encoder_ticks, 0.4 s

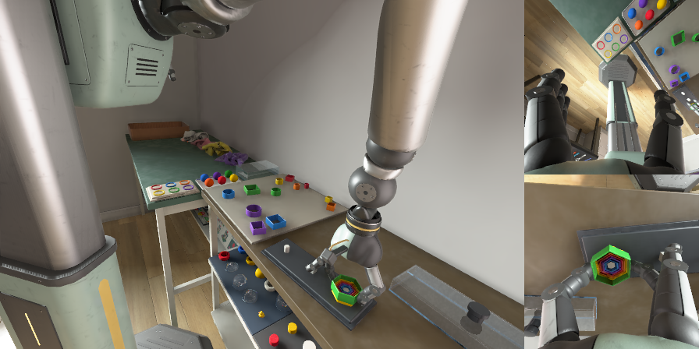R joints 78 127 -136 112 -35 -11 14, 44 -565 41, 1 1 -100, 61 80 1, 49, tips 0 -35 145, 23 84 143, 0 32 146, -23 77 145. L joints 140 31 -111 126 -69 37 -85, 394 115 441, 0 0 -100, 0 -100 0, 126, tips 0 76 145, 23 -74 147, 0 -74 147, -23 -74 147. Torso joints 851. Camera -372 -467 435, 91 21 -36, 24 -97 4
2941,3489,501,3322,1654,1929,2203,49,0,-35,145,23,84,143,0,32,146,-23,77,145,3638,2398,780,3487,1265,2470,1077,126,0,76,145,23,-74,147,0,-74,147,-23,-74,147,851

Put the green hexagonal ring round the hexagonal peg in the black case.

2959,3470,467,3304,1672,1924,2201,35,0,-25,143,23,88,140,0,19,143,-23,77,145,3637,2396,780,3485,1265,2471,1078,126,0,76,145,23,-74,147,0,-74,147,-23,-74,147,851
